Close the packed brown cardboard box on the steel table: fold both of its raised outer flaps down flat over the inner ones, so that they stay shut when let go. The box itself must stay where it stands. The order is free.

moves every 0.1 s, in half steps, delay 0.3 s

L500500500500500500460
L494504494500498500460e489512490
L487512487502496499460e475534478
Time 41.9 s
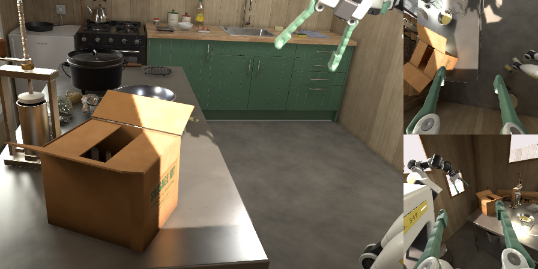C526 R633532575435508425424498565124e750554661 L561554461470590532595531504124e630483375

L473526470506492499500e474552469
L455540452509486499460
L442550439512482500460
L438556432513480499460
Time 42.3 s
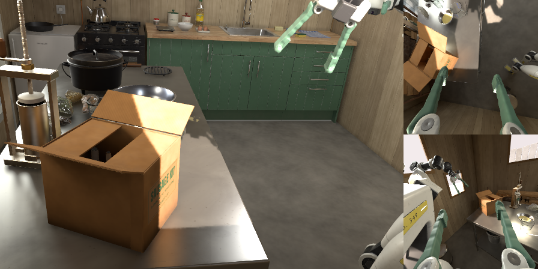C526 R633532575435508425424498565124e750555661 L560555460470590532595530505115e627486373

L435558431513478499460
L431558432512476500460
L429558433512476500460
L428560434512478500469e502518492
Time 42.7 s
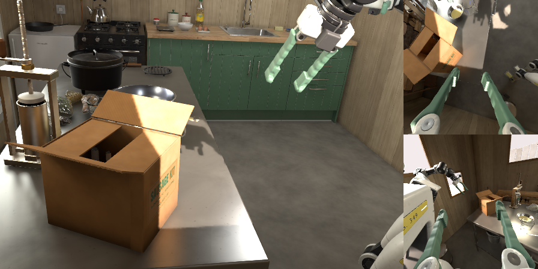C526 R633532575435508425424498565124e750555661 L546567446467587537594527521052e625500365

L426558435513478502500e494514494
L424558436513476502500
L421556438514476501500
L418558442513478499500
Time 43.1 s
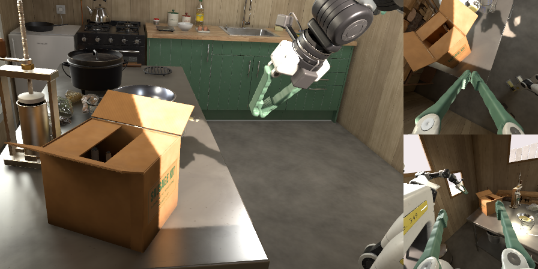C526 R633532575435508425424498565124e750555661 L531580432462583540589523539000e625508361

L415556444512478500500
L413556448513476502500
L411554449514476501500
L412552450514476501500e446548507
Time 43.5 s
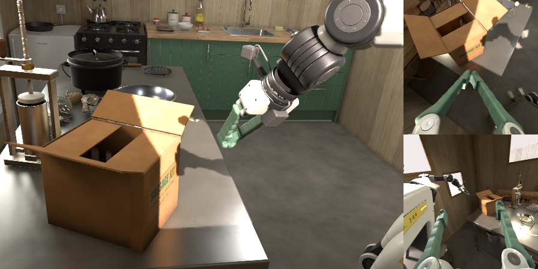C526 R633532575435508425424498565124e750554661 L516590420457580542583517553000e619514360

L408552452513476502500
L408554455513476502500
L412552455512478500500
L417546459512480500500
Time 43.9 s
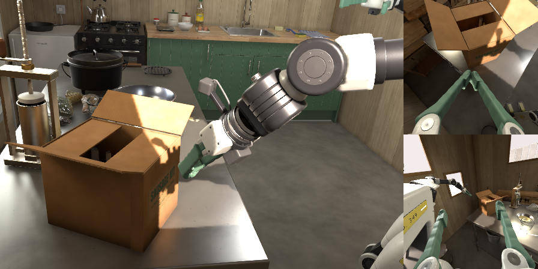C526 R633532575435508425424498565124e750554661 L495604408450575543572509569000e608523361

L434536467510482501500
L457524479505488501500
L477510488
L490502495501496502500
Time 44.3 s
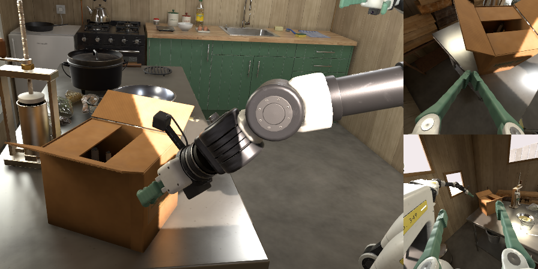C526 R633532575435508425424498565124e750554661 L477615400445572542562501579000e595532365

hold
hold
hold
L489508502
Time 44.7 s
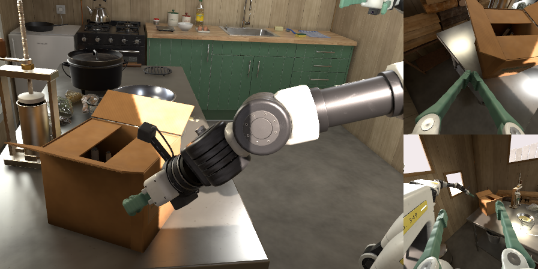C526 R633532575435508425424498565124e750554661 L473617398442570542558500581000e590535367

L476516503
L452530510501500502500
L435534516
L439522530501498502500
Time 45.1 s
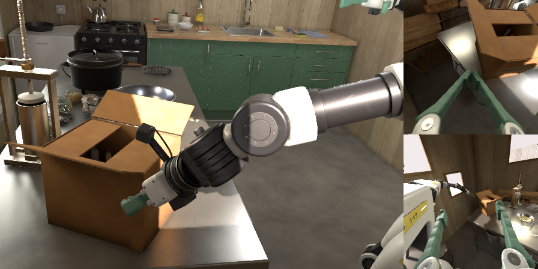C526 R633532575435508425424498565124e750554661 L472618398442570541558500581000e589536368

L452498541
L475466540
L495440538498496501500
L513424537498490501500
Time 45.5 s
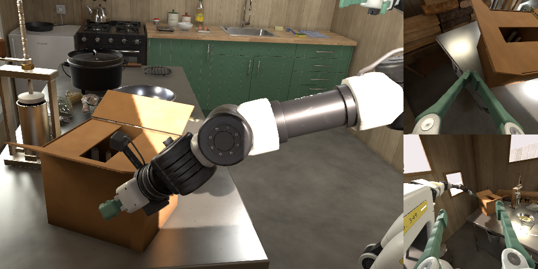C526 R633532574435508425424498565124e750554661 L459624403441569542558499582000e579543375

L522420545500486500500
L523428558499486498500
L523440573498486497500
L524458583500484496500
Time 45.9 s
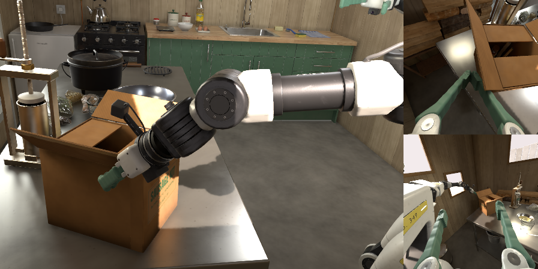C526 R633532575435508425424498565124e750554661 L459610411439569538554500584000e579541375

L526474590501484497500
L527500591499482498500
L525524585499482498500
L521548567500484500500
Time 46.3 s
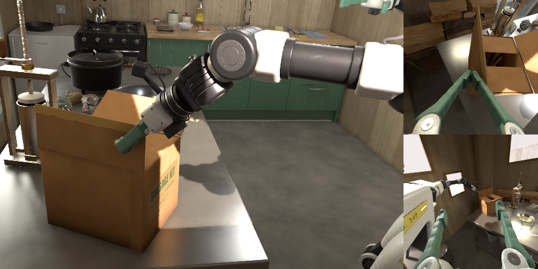C526 R633532575435508425424498565124e750555661 L464599427436570531543500590000e582539373

L515562545500488500500
L507554524
L502538508502498499500
L500526500
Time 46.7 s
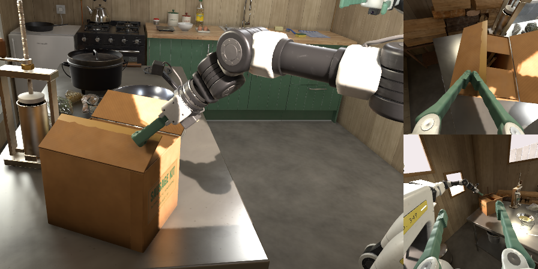C526 R633532575435508425424498565124e750554661 L469604442433571522532501595000e577541376

L500522500
L500516500
hold
hold
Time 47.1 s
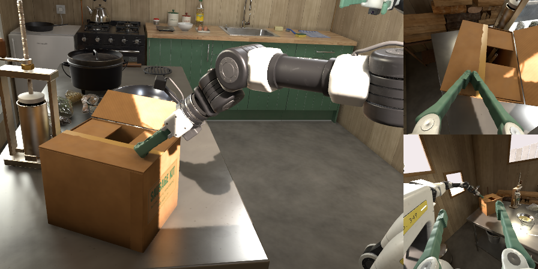C526 R633532574435508425424498565124e750554661 L469612445432570521529500596000e575543378

hold
L508508505
L514498512
L529478525499498498500
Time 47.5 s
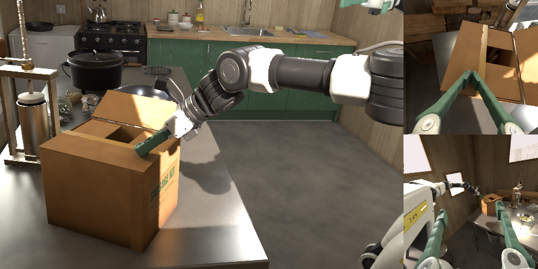C526 R633532575435508425424498565124e750554661 L469612445432570521529500596000e575543378

L544458534
L558454547501496497500
L568464559501494497500
L569482568499494498500
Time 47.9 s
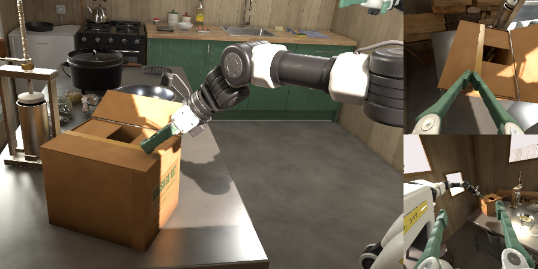C526 R633532574435508425424498565124e750555661 L474609449432570520528500596000e575543378

L567498572e462508537
L564510576499496498500
L569516584499494498500
L560526585499494498500
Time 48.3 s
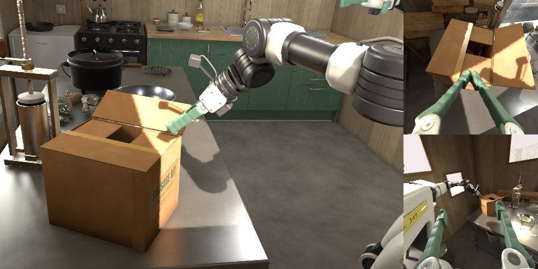C526 R633532575435508425424498565124e750554661 L488603462432571518525500597000e573544380

L548532583498494497500e431516595
L535532574e440498594
L524528563499496498500e452478583
L521528555499496498500e459468579
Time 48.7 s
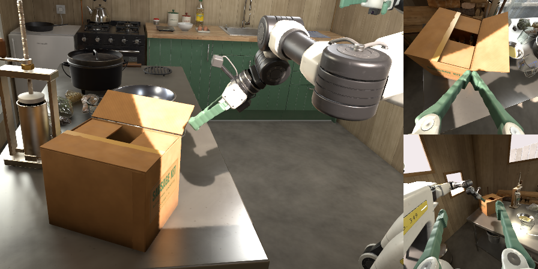C526 R633532575435508425424498565124e750555661 L501608479432571515521499598000e561547393

L519526559499496498500e462464588
L519530563499496498500e464468596
L513526553e475476578
L508518533500498500500e486486550
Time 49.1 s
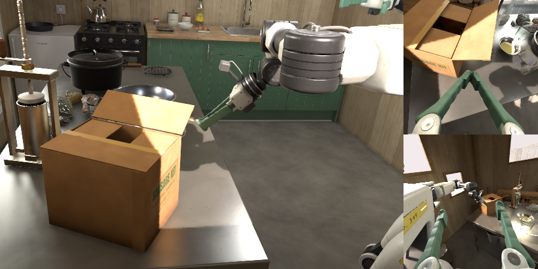C526 R633532574435508425424498565124e750555661 L507614492432572513518500598000e550544412

L504506514500498500500
hold
L502502499
hold
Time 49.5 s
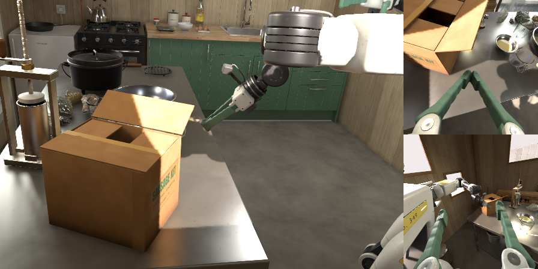C526 R633532575435508425424498565124e750555661 L509618502432572511516500599000e545539428

hold
hold
L491508505e499494503
L478518511e498488508
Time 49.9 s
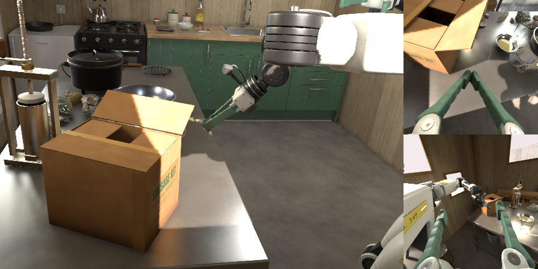C526 R633532575435508425424498565124e750554661 L509619502432572511516500599000e544538429

L456530517e498486513
L440534520501498502500e497498511
L431518509e501504495
L436496494
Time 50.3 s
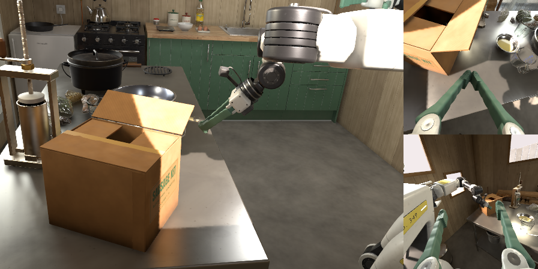C526 R633532574435508425424498565124e750554661 L506621504432572511516500599000e544537431

L455464480
L475440471
L486426462
L487422452
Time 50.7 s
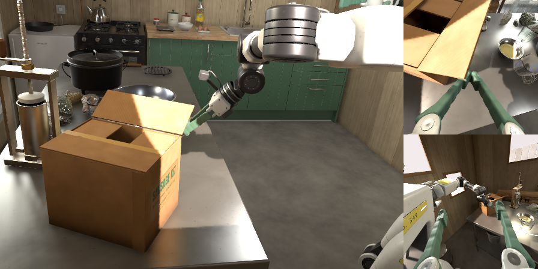C526 R633532575435508425424498565124e750555661 L492624505431572510515501599000e544537431

L482428439
L475440427e532484429
L468454416e537494422
L466468413
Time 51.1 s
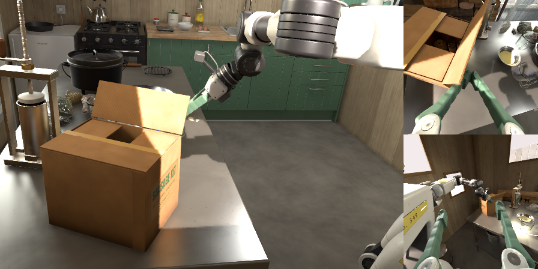C526 R633532575435508425424498565124e750555661 L489608496431572511515500599000e548532419

L466494413
L466518416
L474544429499500503500
L482554450
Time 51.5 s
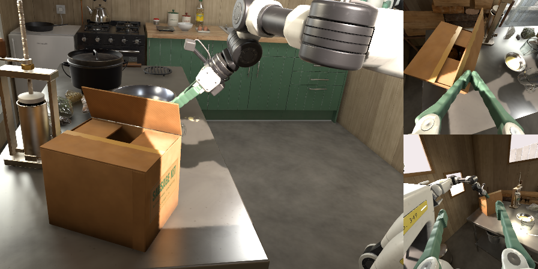C526 R633532575435508425424498565124e750555661 L482599478431572511515500599000e556531403

L491550473
L497536490
L499528498
L500522500
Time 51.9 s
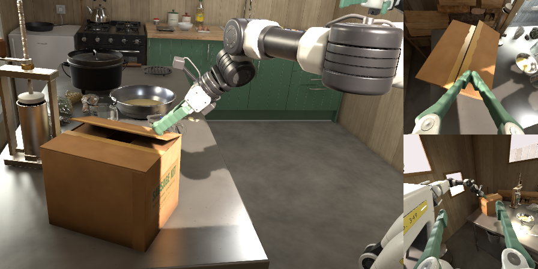C526 R633532574435508425424498565124e750555661 L477608464431571510515500599000e563537391

L500512500
hold
hold
L504502500501500497540
